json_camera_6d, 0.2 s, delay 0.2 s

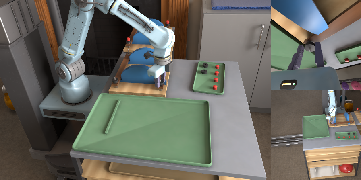R 115 -43 1074, 7 81 58, 61 -49 62, 34. Base. Camera 654, -6 -81 -58
{"arm": {"position": [0.115, -0.043, 1.074], "rotation": [-0.790, -0.312, 0.527, 0.609, -0.494, 0.620], "gripper": 0.034}, "base": [0.000, 0.000, 0.000]}

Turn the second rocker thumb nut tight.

{"arm": {"position": [0.103, -0.044, 1.077], "rotation": [-0.975, 0.174, -0.136, -0.211, -0.555, 0.804], "gripper": 0.034}, "base": [0.000, 0.000, 0.000]}
